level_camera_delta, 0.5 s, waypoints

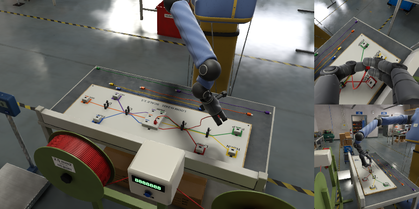R 305 930 1016, 46 83 30, 28 18 -94, 0, tips 0 -13 161, 15 0 157, -15 15 162. Base. Camera 1184, 0 64 76, 100 0 0

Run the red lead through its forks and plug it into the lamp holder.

R475511476448479480500t500519488i500491494m500475483 B500500501
